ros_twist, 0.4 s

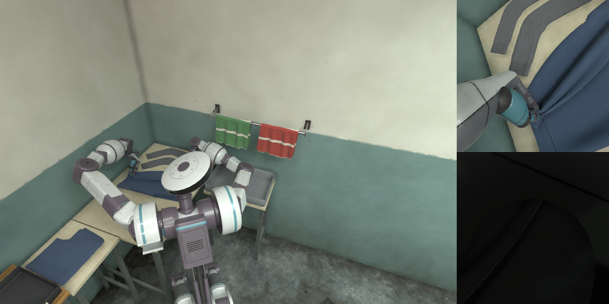R 693 -98 836, -25 19 -95, -75 58 31, 0, tips 21 45 154, 31 62 155, 7 61 154. L 846 310 836, -44 35 -83, -70 44 56, 0, tips 21 -43 154, 29 -63 155, 8 -61 153. Base. Camera -724 63 2093, 77 -25 -59, -30 -95 1

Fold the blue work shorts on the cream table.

right_twist: {linear: {x: 0.005, y: -0.004, z: -0.009}, angular: {x: 0.01, y: 0.01, z: -0.02}}
right_gripper: {position: 0.000}
right_thumb: {thumb_x: 0.000, thumb_y: 0.000, thumb_z: 0.000}
right_index: {index_x: 0.000, index_y: 0.000, index_z: 0.000}
right_middle: {middle_x: 0.000, middle_y: 0.000, middle_z: 0.000}
left_twist: {linear: {x: 0.001, y: -0.001, z: -0.006}, angular: {x: 0.02, y: 0.02, z: -0.01}}
left_gripper: {position: 0.000}
left_thumb: {thumb_x: 0.000, thumb_y: 0.000, thumb_z: 0.000}
left_index: {index_x: 0.000, index_y: 0.000, index_z: 0.000}
left_middle: {middle_x: 0.000, middle_y: 0.000, middle_z: 0.000}
cmd_vel: {linear: {x: 0.000, y: 0.000}, angular: {z: 0.000}}
